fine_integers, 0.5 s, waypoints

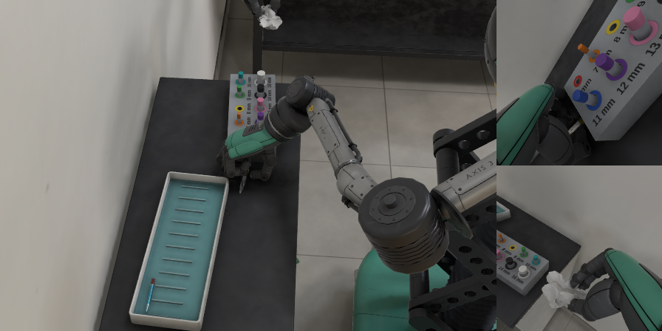R 507 -249 120, -10 35 -93, 96 28 1, 9, tips 13 28 126, 25 54 126, 7 51 127, -10 43 57, -22 42 51. L 498 91 -3, 2 25 -97, -100 9 1, 8, tips 17 -31 106, 18 -63 107, 6 -44 74, -10 -40 66, -21 -39 60. Base. Camera 385 898 960, 9 -65 -75, -99 -13 0
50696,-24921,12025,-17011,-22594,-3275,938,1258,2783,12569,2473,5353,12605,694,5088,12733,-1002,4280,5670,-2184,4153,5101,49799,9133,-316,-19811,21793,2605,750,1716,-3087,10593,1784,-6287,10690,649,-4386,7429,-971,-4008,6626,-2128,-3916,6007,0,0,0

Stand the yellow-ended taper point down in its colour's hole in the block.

50721,-24908,12021,-17010,-22594,-3271,0,1568,4392,12170,2278,4681,12355,545,4275,12292,-1010,4284,5680,-2107,4140,5137,49748,9126,-414,-19820,21791,2656,41,1716,-3486,10593,1811,-5636,10726,646,-4400,7436,-975,-4011,6547,-2107,-3925,6007,8,-1,0
